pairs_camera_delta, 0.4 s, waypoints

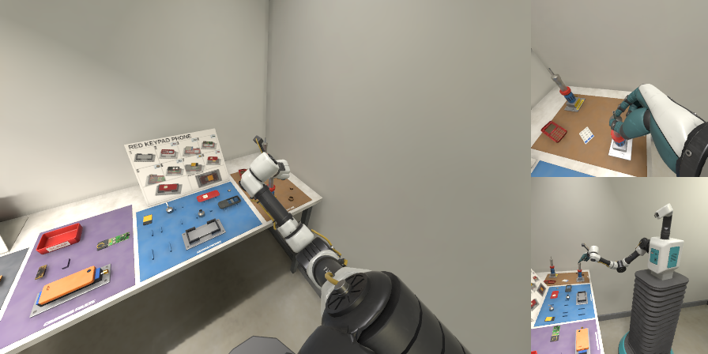R 32 -23 781, -29 26 92, 90 -25 35, 1, tips 19 34 124, 17 56 124, 7 44 73, -9 40 65, -21 40 58. Base. Head -43 35. Camera 638, 2 -81 -59

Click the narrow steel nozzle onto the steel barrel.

position x=-3 y=+1 z=+4 rotation rx=-1.9 ry=+0.0 rz=-0.1 grip=+22 thumb thumb_x=-4 thumb_y=-13 thumb_z=+0 index index_x=-2 index_y=+17 index_z=+1 middle middle_x=+0 middle_y=+0 middle_z=+0 ring ring_x=+0 ring_y=+0 ring_z=+0 little little_x=+0 little_y=-1 little_z=+2 | base forward=+0 left=+0 turn_left=+0.0
